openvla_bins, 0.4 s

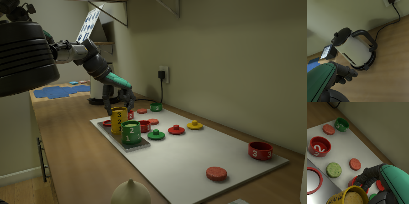R -117 26 778, 4 97 23, 78 -18 60, 49, tips 14 14 124, 24 78 125, 6 79 125, -10 43 56, -22 42 51. L -443 -185 949, 4 97 24, -51 22 -83, 96, tips 15 12 123, 21 -106 124, 4 -106 125, -13 -107 122, -28 -104 102. Base. Camera 305, -4 -97 -24

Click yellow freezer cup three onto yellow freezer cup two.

129 126 128 128 128 128 96 124 96 140 130 145 133 128 144 133 128 128 128 128 128 128 128 128 128 128 128 128 255 128 128 128 128 128 128 128 128 128 128 128 128 128 128 128 128 128 128
